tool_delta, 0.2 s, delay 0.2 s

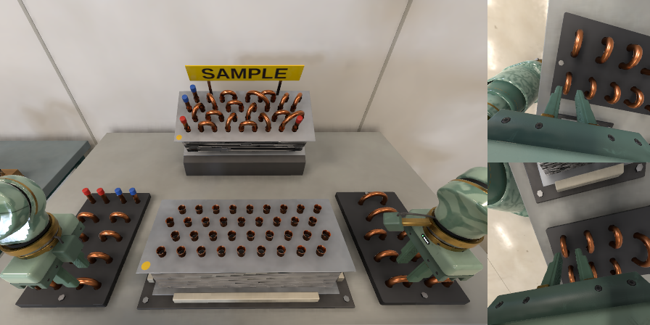R 334 449 199, 0 100 -1, -2 1 100, 26. L -332 449 189, 0 100 1, 0 -1 100, 26. Base. Head 0 41. Camera 526, 0 65 76, 100 0 0

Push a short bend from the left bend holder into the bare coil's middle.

R500500500 L499497519
